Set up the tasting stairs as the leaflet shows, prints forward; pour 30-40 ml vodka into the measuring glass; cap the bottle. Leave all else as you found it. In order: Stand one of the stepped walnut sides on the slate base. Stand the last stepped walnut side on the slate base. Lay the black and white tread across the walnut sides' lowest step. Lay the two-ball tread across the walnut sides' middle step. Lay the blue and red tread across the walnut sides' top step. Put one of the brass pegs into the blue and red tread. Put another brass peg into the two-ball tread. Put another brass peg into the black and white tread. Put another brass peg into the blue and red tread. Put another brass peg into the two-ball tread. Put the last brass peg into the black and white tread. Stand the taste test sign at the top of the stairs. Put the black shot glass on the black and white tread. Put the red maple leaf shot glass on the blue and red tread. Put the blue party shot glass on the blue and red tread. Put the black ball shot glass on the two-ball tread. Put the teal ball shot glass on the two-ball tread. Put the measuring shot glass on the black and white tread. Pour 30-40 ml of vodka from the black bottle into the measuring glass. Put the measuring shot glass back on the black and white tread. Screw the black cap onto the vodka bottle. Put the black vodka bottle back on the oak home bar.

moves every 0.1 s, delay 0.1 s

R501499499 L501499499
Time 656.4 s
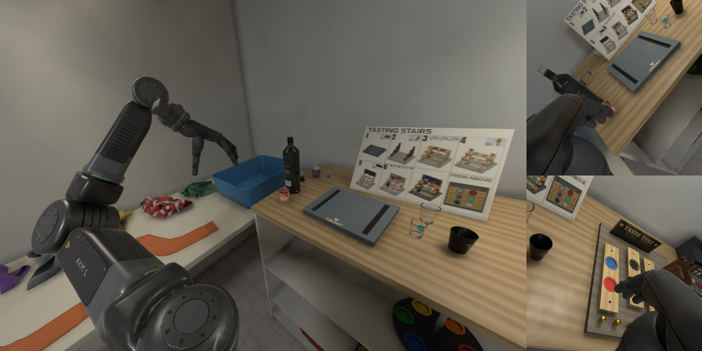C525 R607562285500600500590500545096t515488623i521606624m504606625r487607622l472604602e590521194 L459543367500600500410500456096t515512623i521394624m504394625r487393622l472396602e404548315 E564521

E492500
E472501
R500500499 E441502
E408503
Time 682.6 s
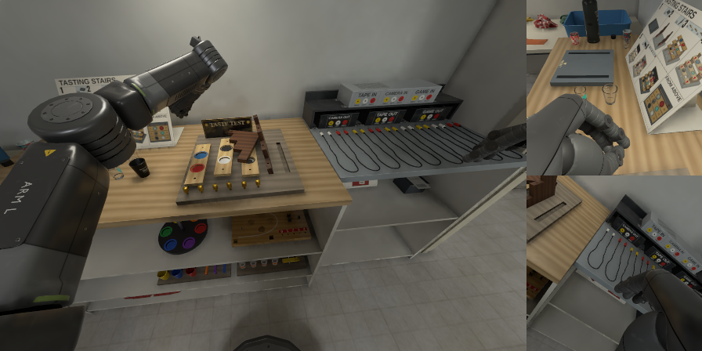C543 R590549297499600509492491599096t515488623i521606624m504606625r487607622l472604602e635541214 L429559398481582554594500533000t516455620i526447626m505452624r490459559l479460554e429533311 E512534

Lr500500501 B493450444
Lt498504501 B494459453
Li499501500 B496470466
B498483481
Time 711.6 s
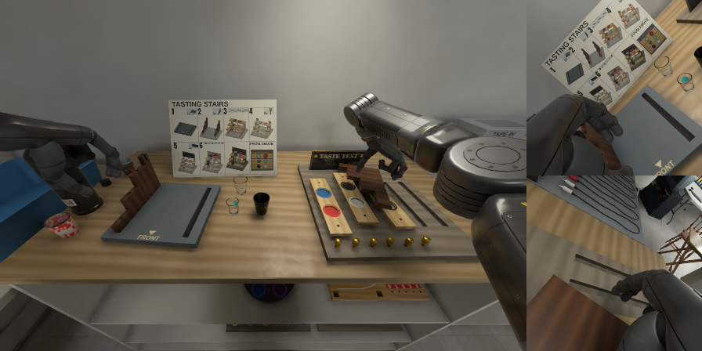C537 R593585369500600499595500468092t515493624i524601625m506600625r490540566l479539560e580540299 L425550311502600508475508404036t516479624i523428625m506428626r490460566l478461560e366543239 E500529

hold
hold
hold
R500499498
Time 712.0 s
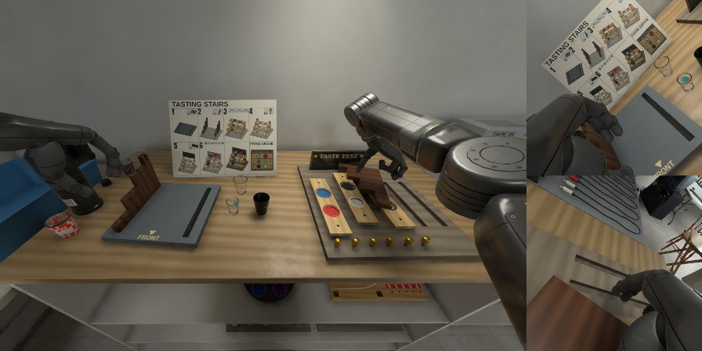C537 R593585370500600500595500469092t515493624i524601625m506600625r490540566l479539560e580539299 L425550311502600508475508404036t516479624i523428625m506428626r490460566l478461560e366543239 E500529

R500498497
hold
hold
hold
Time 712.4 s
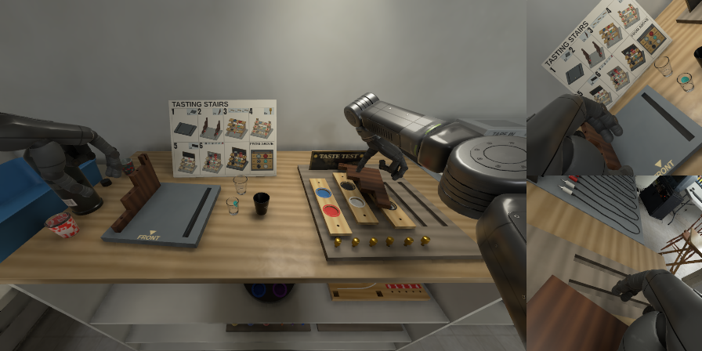C537 R593585369500600500595500469092t515493624i524601625m506600625r490540566l479539560e581539299 L425550311502600508475508404036t516479624i523428625m506428626r490460566l478461560e366543239 E500529

R501510499
R501521499
R501523498
R501517499
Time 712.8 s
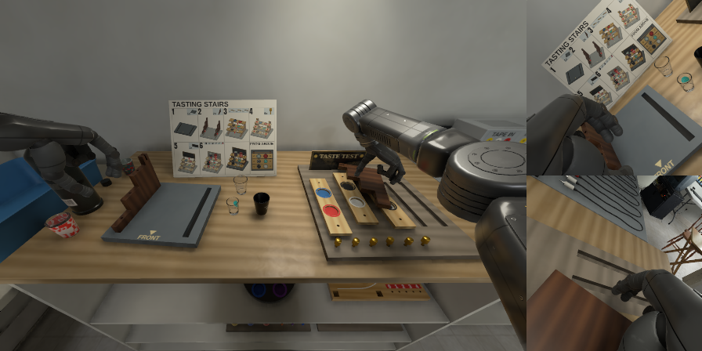C537 R593591369500600500595500469092t515493624i524601625m506600625r490540566l479539560e582541299 L425550311502600508475508404036t516479624i523428625m506428626r490460566l478461560e366543239 E500529

R501512499
R500510498
R500506498
hold
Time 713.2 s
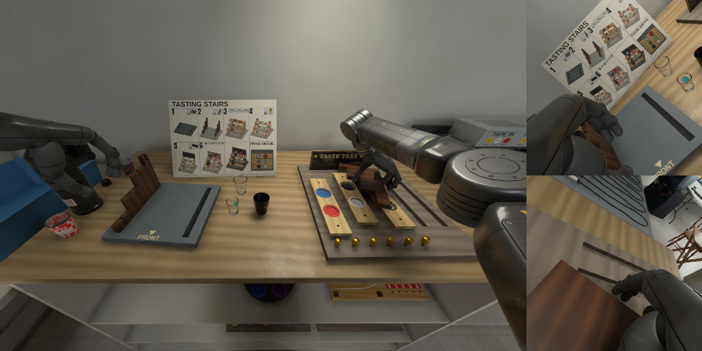C537 R593596369500600500595500469092t515493624i524601625m506600625r490540566l479539560e583544299 L425550311502600508475508404036t516479624i523428625m506428626r490460566l478461560e366543239 E500529

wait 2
Rt500506500i500495500m500495500
hold
Ri500495500m500495500
Rt500505500i500495500m500495500
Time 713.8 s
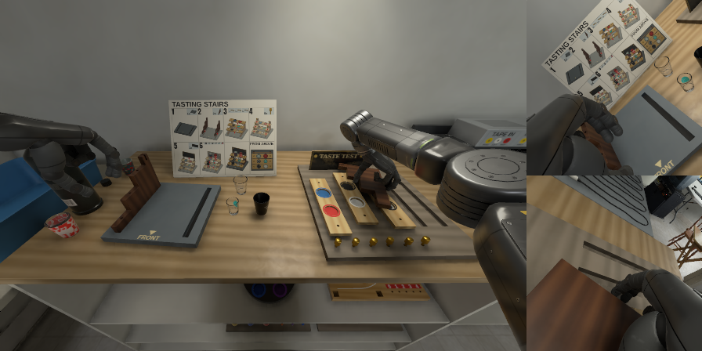C537 R593596369500600500595500469084t515498624i524596625m506597625r490540566l479539560e584544299 L425550311502600508475508404036t516479624i523428625m506428626r490460566l478461560e366543239 E500529

Rt499506500i500495500m500495500
Rt500506500i500495500m500495500
Rt500506500i500495500m501495500
Rt500501500i500499500m500499500
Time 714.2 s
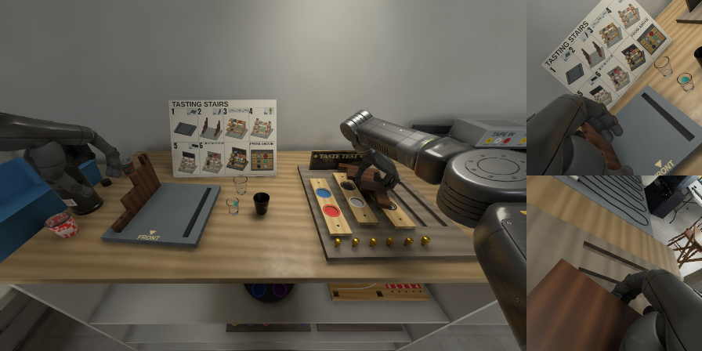C537 R593596369500600500595500469074t515503624i524591625m506592625r490540566l479539560e584544299 L425550311502600508475508404036t516479624i523428625m506428626r490460566l478461560e366543239 E500529

Rt500511501i500495501m500495500r500500499l500501499
Rt501521499i499491500m500491499r500500497l500500498
Rt501529498i499486500m500487499l501500497
Rt502527498r500500497l501500497
R501496499t502527497i499485500m500485498r500500497
R501491499l501500497
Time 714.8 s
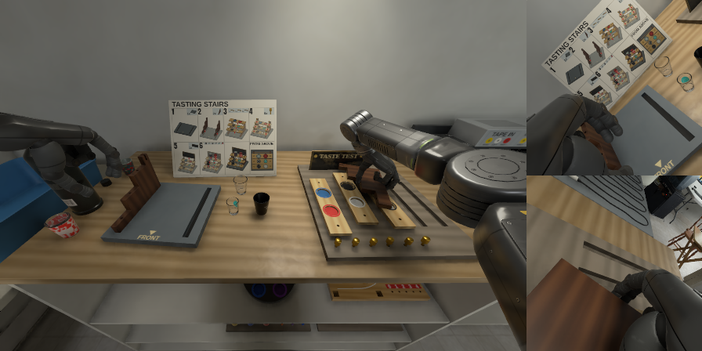C537 R593596369500600500595500469070t515506625i524590625m506591625r490540563l479539557e583544299 L425550311502600508475508404036t516479624i523428625m506428626r490460566l478461560e366543239 E500529

R498488495500497500500r500500497l500500498
R494489488500492500500l500500498e518485489
R490492481500488500500r500501497l500501498
R488495477500486500500
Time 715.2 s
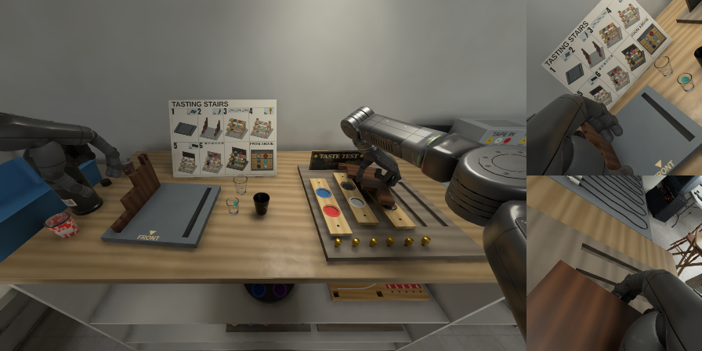C537 R592593367500600500596500474069t515506625i524590626m507590625r490540559l479539554e587541297 L425550311502600508475508404036t516479624i523428625m506428626r490460566l478461560e366543239 E500529

R487498475500485501500
R486499476500485501500m499486499r500501498l500501499
R488501480499487501500
R492505486499491500500
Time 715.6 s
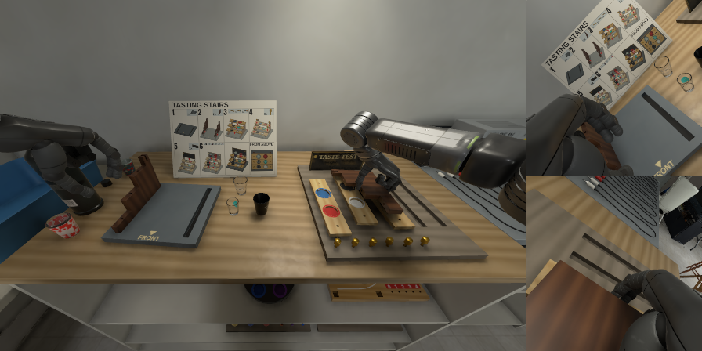C537 R587592358500600500600500494069t515506625i524590626m506590625r490541557l479540552e599537290 L425551311502600508475508404036t516479624i523428625m506428626r490460566l478461560e366544239 E500529

R497507493r500502499l500501499
R500508497
R501506499500500501500
hold
